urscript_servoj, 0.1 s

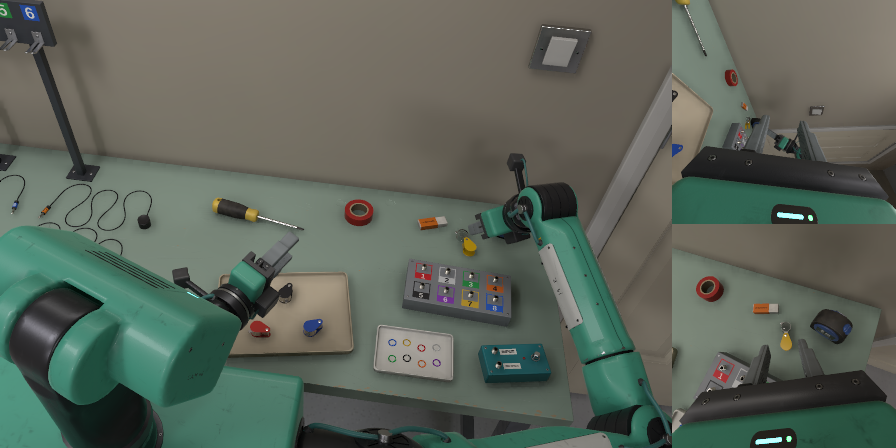R joints 47 62 -35 95 -104 73 -9, 673 -429 104, 50 28 -82, 50 -87 1, 41. L joints 61 14 -84 138 -20 -93 147, 456 -81 218, 90 -43 -3, -8 -23 97, 42. Torso joints 537. Camera -154 -211 961, 67 6 -74, 13 -99 4
servoj([0.8285, 1.0784, -0.6052, 1.6650, -1.8077, 1.2672, -0.1536]) # right
rq_move(161) # right
servoj([1.0649, 0.2457, -1.4579, 2.4018, -0.3489, -1.6251, 2.5582]) # left
rq_move(158) # left
set_torso([0.537])

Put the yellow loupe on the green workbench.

halt
